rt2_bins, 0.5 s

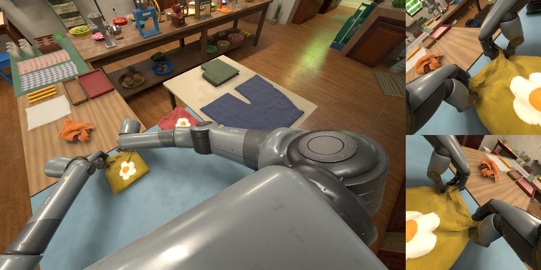R 596 159 18, -15 -1 -99, 78 61 -13, 6, tips 19 43 119, 25 63 123, 6 66 123, -14 67 121. L 564 288 18, -14 -7 -99, -98 12 14, 7, tips 19 -42 119, 25 -64 123, 6 -67 123, -14 -66 121. Base. Camera 113 -32 685, 49 -25 -83, -46 -89 0

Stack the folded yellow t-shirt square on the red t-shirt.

0 124 126 129 122 135 128 208 127 120 131 128 131 129 128 130 129 128 126 128 124 129 128 129 137 127 235 128 127 128 128 130 128 128 130 128 128 131 128 128 128 128
